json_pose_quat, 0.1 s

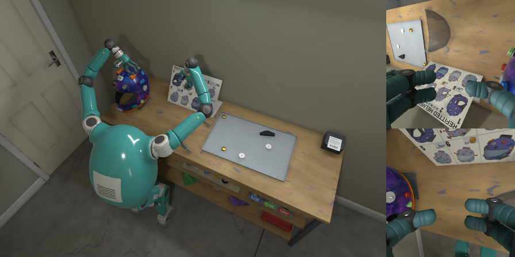R 586 -158 1119, 14 39 -91, -15 -90 -41, 32, tips 0 -25 129, 12 24 131, -12 24 131. L 501 139 1206, -6 -58 -81, 18 79 -58, 33, tips 0 26 129, 12 -24 131, -12 -24 130. Base. Camera -549 -696 2211, 57 24 -79, 33 -94 -5
{"right": {"position": [0.586, -0.158, 1.119], "rotation": [0.204, -0.973, 0.088, -0.054], "gripper": 0.032, "thumb": [0.000, -0.025, 0.129], "index": [0.012, 0.024, 0.131], "middle": [-0.012, 0.024, 0.131]}, "left": {"position": [0.501, 0.139, 1.206], "rotation": [0.001, -0.098, -0.946, 0.309], "gripper": 0.033, "thumb": [0.000, 0.026, 0.129], "index": [0.012, -0.024, 0.131], "middle": [-0.012, -0.024, 0.130]}, "base": [0.000, 0.000, 0.000]}

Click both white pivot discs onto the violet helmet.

{"left": {"position": [0.501, 0.140, 1.206], "thumb": [0.000, 0.025, 0.129]}, "base": [-0.006, -0.029, -0.011]}
